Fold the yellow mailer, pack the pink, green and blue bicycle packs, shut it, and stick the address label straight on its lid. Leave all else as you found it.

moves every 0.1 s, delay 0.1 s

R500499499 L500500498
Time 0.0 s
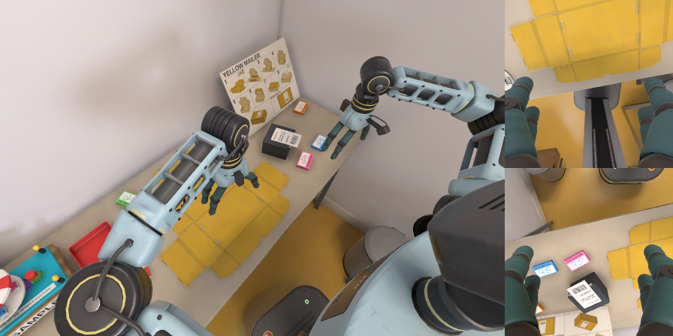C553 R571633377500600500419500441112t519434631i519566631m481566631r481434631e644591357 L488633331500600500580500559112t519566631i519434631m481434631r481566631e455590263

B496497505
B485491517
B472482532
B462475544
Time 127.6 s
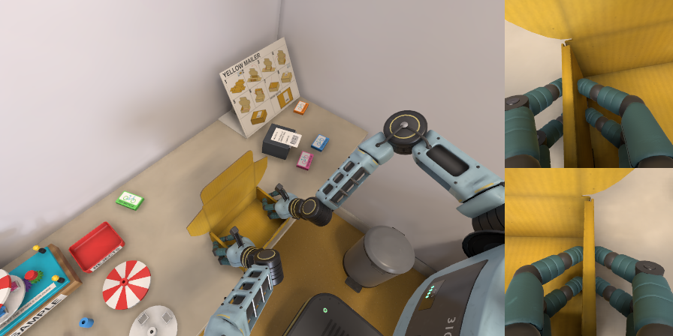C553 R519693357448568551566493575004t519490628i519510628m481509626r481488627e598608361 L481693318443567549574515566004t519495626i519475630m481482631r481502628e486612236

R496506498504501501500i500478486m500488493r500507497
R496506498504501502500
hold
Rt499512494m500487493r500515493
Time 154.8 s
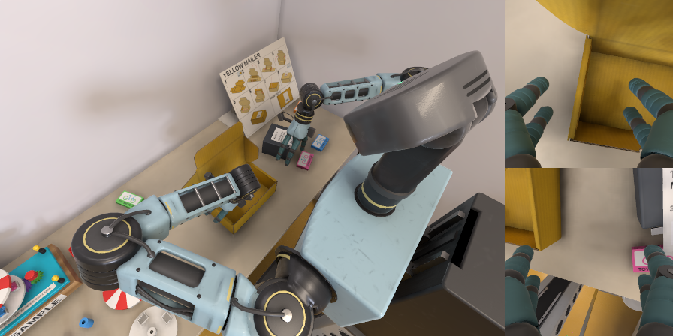C553 R540671398485596476555528579112t519434631i519566631m481566631r481434631e623606409 L476674342467592520550499587083t518549631i519450631m481450631r481549631e445597279

R519503510507494494500 L454502453498487497500
R519504510506494495500 L452503458498488498500e502503438
R520505511506494496500 L451504468499491501500e505503451
R520506511506494496500 L450505481500494504500e505503467
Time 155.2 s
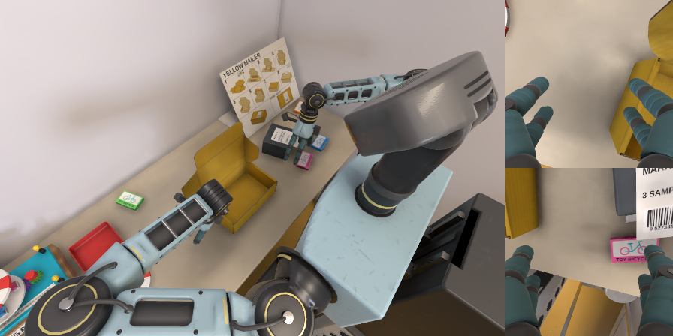C553 R547672402494598482551518584112t519434631i519566631m481566631r481434631e626607408 L460674326469594513536499593083t518549631i519450631m481450631r481549631e443599255

R520507511506494497500 L447505497502498507500e504504486
R519507511506494497500 L444505510503500510500e500503498
R518509510505494498500 L442505520504502512500e498502509
R517510510505494498500 L442505525504503513500
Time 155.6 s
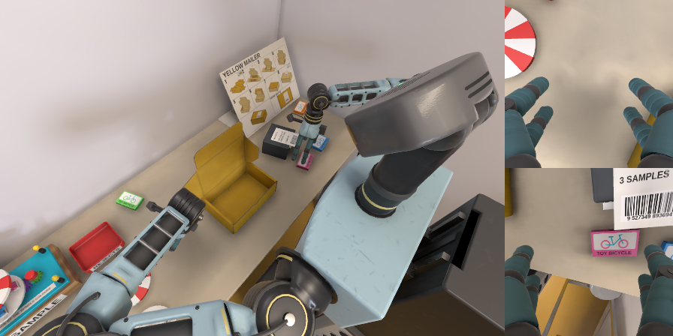C553 R554674406499599489545510589112t519434631i519566631m481566631r481434631e630609405 L442676324463592513532499595083t518549631i519450631m481450631r481549631e444600247

R514514508505496499500 L444506530504503512500
R512517507505497501500 L446506535503502511500
R508520505 L449506540503501509500
R506521504503499502500 L452506543503500508500e497507543
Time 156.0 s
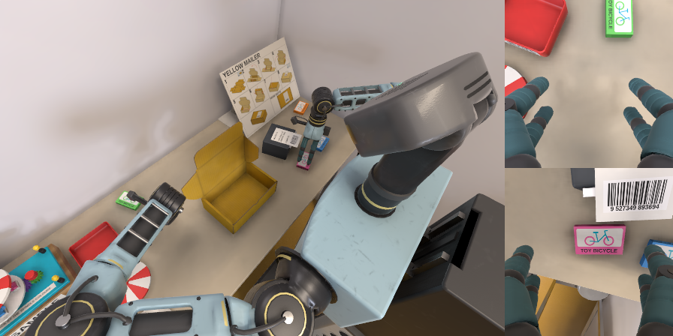C553 R559679409500600495540505592112t519434631i519566631m481566631r481434631e633610402 L422678334452586518535500594083t518549631i519450631m481450631r481549631e443601254

R503514502502500502500e502502497 L453506544503500507500e499506545
R502507500 L453507544503500507500
L452510542503501506500
L454511538
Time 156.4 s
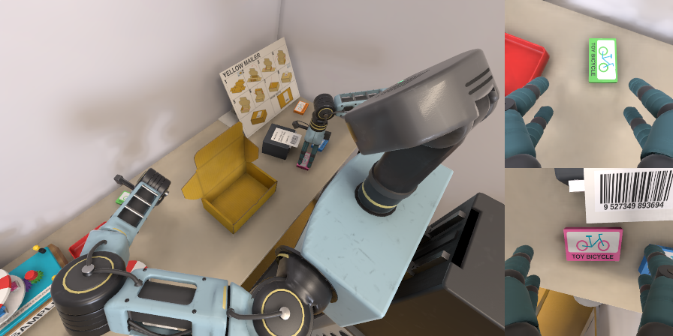C553 R560685410499600497539503592112t519434631i519566631m481566631r481434631e635611401 L407680348446582519534501594083t518549631i519450631m481450631r481549631e442603269

L467509525
hold
hold
L500499500501500501500
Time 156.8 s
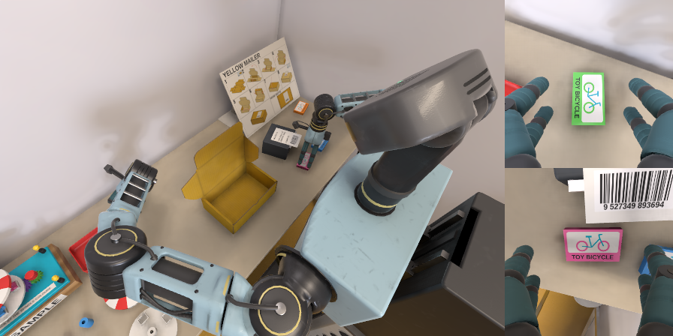C553 R560685410498600497539503592112t519434631i519566631m481566631r481434631e635611400 L393684360443580521535500594083t518549631i519450631m481450631r481549631e445609281

hold
hold
hold
hold
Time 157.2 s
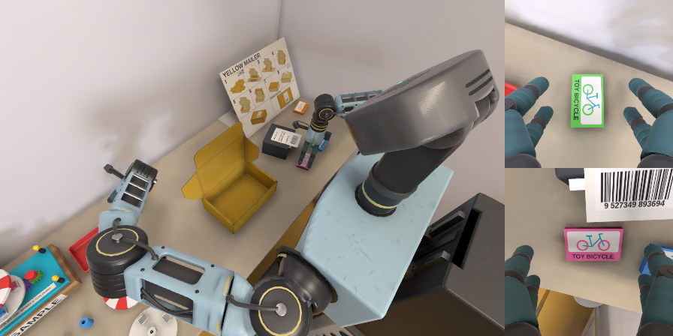C553 R560685410498600497539503592112t519434631i519566631m481566631r481434631e635611401 L393684360442579522535500594083t518549631i519450631m481450631r481549631e445609281

hold
R501499499
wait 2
R499515502504500504500t500512500i500488500m500488500r500512500 L492513500t500489500i500512500m500511500r500489500
R498530504507500508500 L485526502
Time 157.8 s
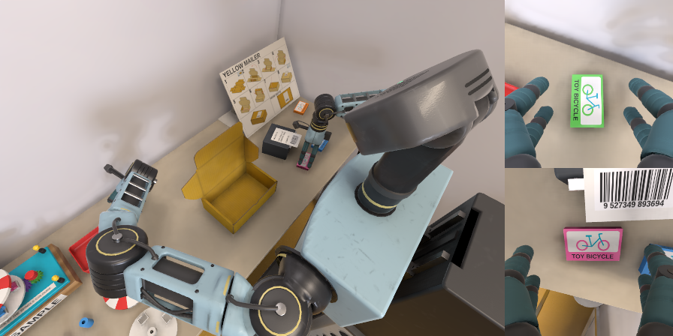C553 R560685410498600497539503592112t519434631i519566631m481566631r481434631e635611400 L393684360442579522535500594083t518549631i519450631m481450631r481549631e445609281

R499538504506500507500t500510499i500490499m500490499r500511499 L485534502t500489500i500512500m500511500r500489500
R500534502504500505500t500509499i500491499m500490499r500510499 L491531502t500489500i500512500m500511500r500489500
R501522500t500501500i500499500m500499500r500502500 L497521501t500499500i500502500m500501500r500499500
Rt500505500i500492501m500492501r500508501 Lt500495499i500507499m500507499r500492499
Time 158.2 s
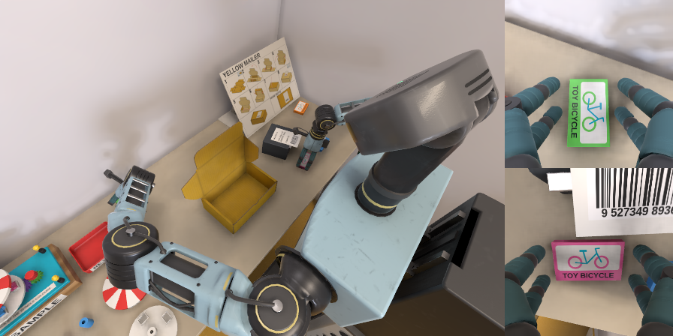C553 R560694412492600503539500592091t519447631i519554631m481554631r481446631e635611401 L389692361443579521535500594060t518538631i519462631m481461631r481538631e447616286

R501502498i500495500m500495500r500504500 L500502498t500496500i500504500r500495500
Ri500497500m500496500 Lm500505500
Rt500501500m500499500r500502500 Lt500499500i500502500m500503500r500497500
Rt500505501i500492501m500492501r500509501 Lt500496499i500507499m500508499r500491499
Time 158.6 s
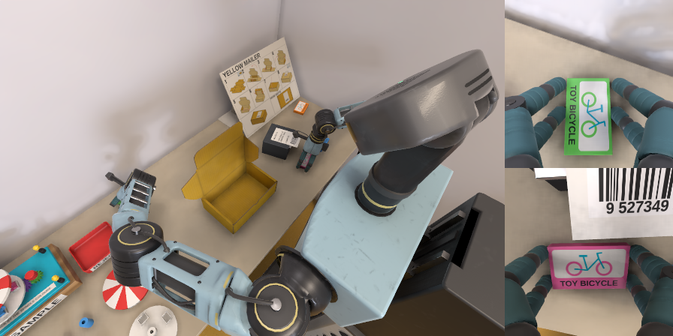C553 R560698412490599504539500592082t519451631i519549632m481549631r481451631e634611401 L388696362442579522535500594047t518531631i519469631m481467631r481532631e448618287

Rt500509501i500485501m500485501r500515501 L500500499500499500500t500493498i500512497m500514497r500486497
Rt500510500i500484500m500484500r500516500 Lt501500500i500499500m500503500r500498500
Ri500485500r500515500 Lt500503501m500503500r500498500
R500497499m500485500 L501498499t500504501
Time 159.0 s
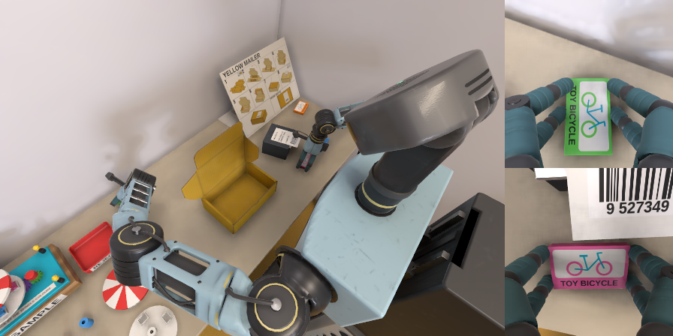C553 R560698412490599504539500592079t519453632i519548632m481548632r481453632e634611401 L388696362442579521534500594034t518526630i519476630m481468631r481531631e448618287

R501487498e504497499 L501488498m500504500
R501474497500501499500 L503477497m500505500r500497499
R499461493498504496500 L508471493m500506500r500496499
R495454490496507493500 L516471489r500495499
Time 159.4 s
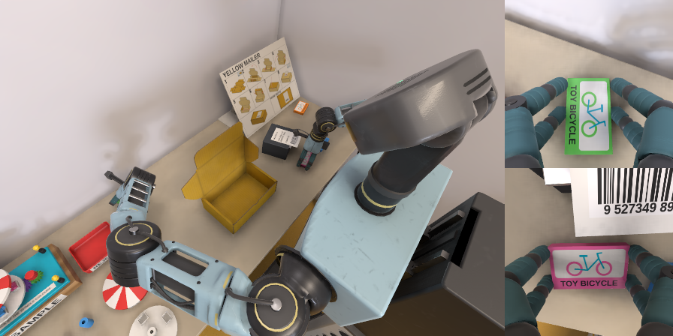C553 R560695412491599504540500592079t519453631i519548632m481548632r481453632e635611400 L388693361442579521534500594044t518530631i519470631m481467631r481532631e447616286

R490450486494510489500 L526473483m500506499
R488452485494511487500e483494514 L535475477r500494499e492475468
R491465489496508490500e477494517 L542476473m500506499
R496482493498504494500 L543477473m500507499r500493499
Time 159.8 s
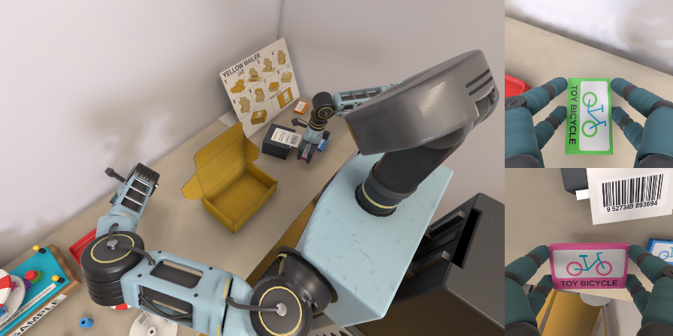C553 R558681409499600500547501588079t519453631i519548632m481548632r481453632e632609403 L394684358442579521534500594044t518530631i519470631m481468632r481533631e444608277

R499494497 L531484480
L516492490r500492499
hold
Lm500508498
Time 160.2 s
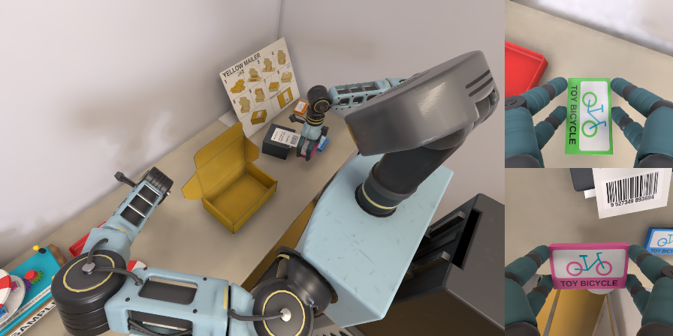C553 R557674406506600497552500585079t519453631i519548632m481548632r481453632e629608405 L407677349442578522534500594044t518530631i519470631m481468632r481532631e442602268

Lr500491499
L501499498
Rt500508500i500487500m500487500r500513500 Lm500509498r500490499
R491499489499503500500 L505499494500500499500
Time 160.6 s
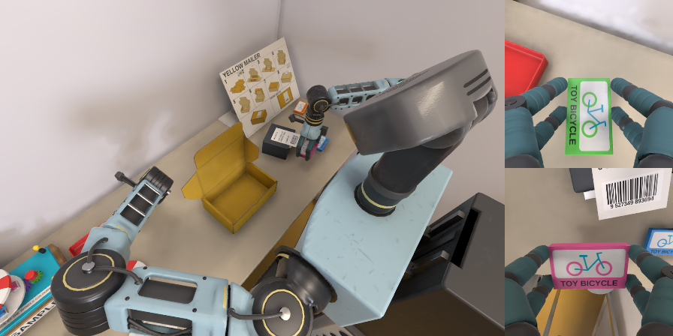C553 R556674407506600497552500585079t519453631i519548632m481548632r481453632e629608406 L407678349442579521534500594044t518530631i519470631m481468631r481532631e442602268

R474498474499508499500 L512499487499500498500
R460496460498512498500 L518499481499500497500r500490498
R453496454499513498500 L521500477499500496500m500510499r500489498
R452496451499510499500t500507500i500488500m500488500r500512500 L522500476499500495500
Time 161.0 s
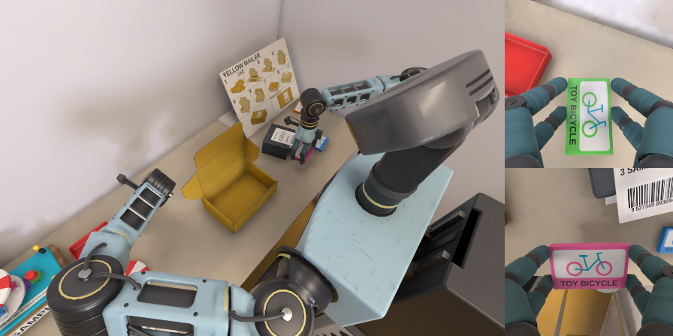C553 R551674402507600496556500583079t519453631i519548632m481548632r481453632e620606411 L410677347443580521534500594044t518530631i519470631m481469631r481532631e442601264

R453497451500507501500t500507501e430489516 L522500476498500495500r500489498
R452498451i500489501 L523499477498500496500m500511498r500488498
R452499453502502504500m500489501 L523499477498500496500
R449501455503500505500i500488500m500487500r500513500 L524499478498500495500
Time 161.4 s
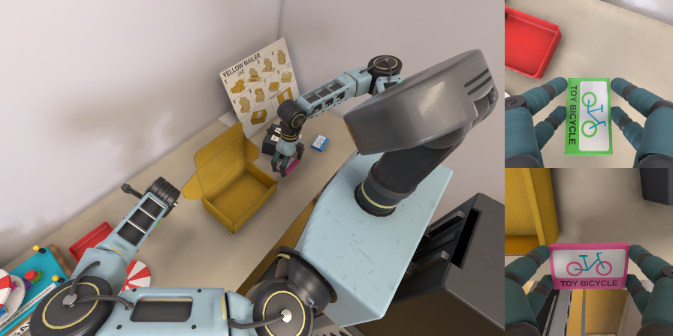C553 R532673384508600495566499575079t519453631i519548631m481548631r481453631e596603418 L418677338448583519534500594044t518530631i519470631m481468631r481532631e442601257

R447502459505500508500t500508500i500486500m500486500r500514500 L525499479498500495500m500512498r500488498
R445504463506500509500t500509500m500485500 L526498482498499495500
R444507467506500510500e437501479 L527498484498499494500r500487498
R449513472506500509500 L528497486498499494500m500513498e502497492
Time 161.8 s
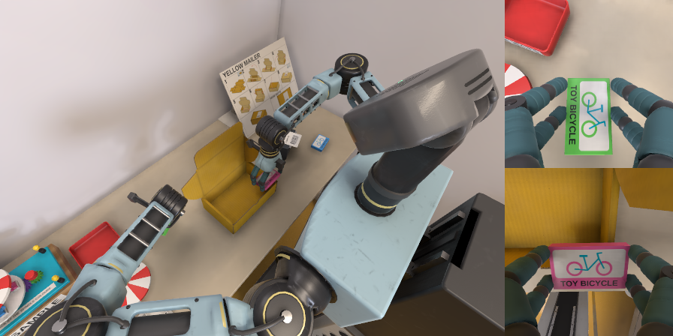C553 R516674372503600500566499575079t519453631i519548632m481548631r481453631e571602416 L425677331452586518535500594044t518530631i519470631m481468631r481531631e443601250

R458521479504500507500 L529497487498499494500
R472530487503500505500 L530496488498498494500r500487497
R484538494 L530496488498498494500m500514497
R493540499 L530496489498498493500r500486497
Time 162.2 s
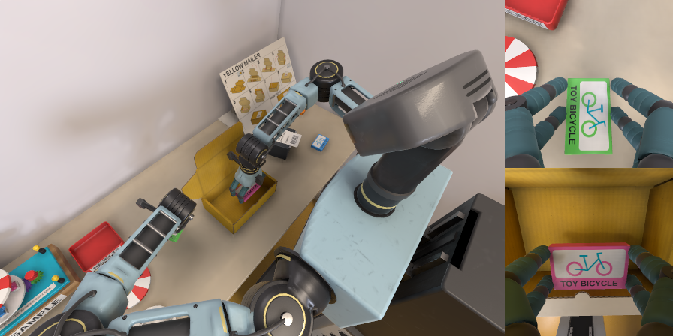C553 R497680362494600507566499575079t519453631i519548632m481548631r481453631e554605409 L436676325458590515533499594044t518530631i519470631m481468631r481531631e444600247

R498536501 L530497489498498493500
R500529501 L530497489497498494500
R501523501 L530497488497499494500m500515497
R501516500 L523497490498499495500r500486497
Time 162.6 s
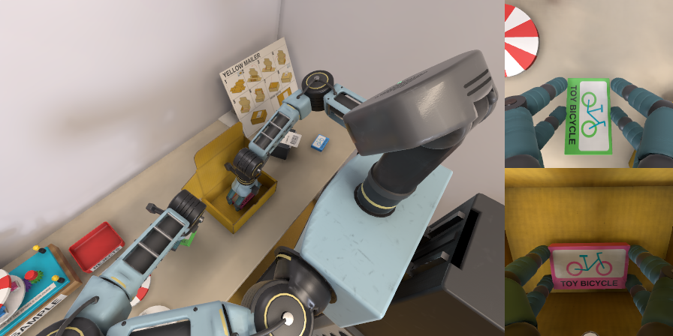C553 R495693362493600507566499575079t519453631i519548632m481548631r481453631e551612407 L446675321465593512531499595044t518530631i519470631m481468631r481531631e444600245

L514498494
R501503500 Lm500516497
Lr500485497
hold
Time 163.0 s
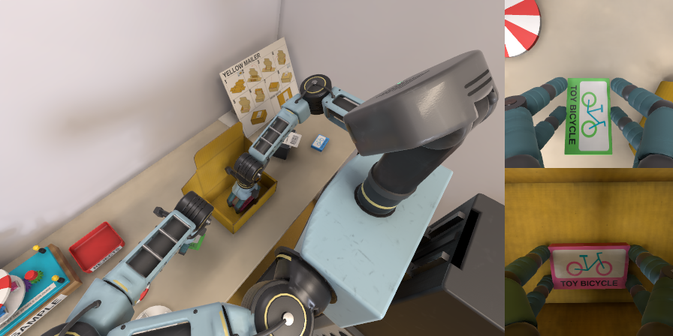C553 R495697362493599507566499575079t519453631i519548632m481548631r481453631e551614407 L452675318469594510530500595044t518530631i519470631m481468631r481531631e444600244

hold
Lm500517496
hold
R502499501 L502499501r500484496
Lm500517496
L502499501
